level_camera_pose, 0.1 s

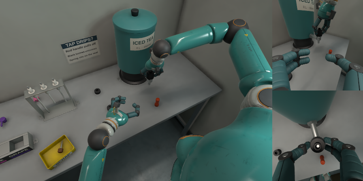R 86 595 589, -9 94 33, 97 0 26, 33, tips 0 -26 145, 12 24 146, -12 25 146. L -20 585 400, 44 27 86, 89 0 -45, 36, tips 0 27 130, 12 -26 130, -12 -26 131. Base. Camera 756, 1 78 62, 100 -1 0
R521649397491594533597500526033t500500500i500500500m500500500 L495646350544527586589500455036t500500500i500500500m500500500 B500500500

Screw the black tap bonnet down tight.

R521649397507594533598500479019t500520494i500487496m500485496
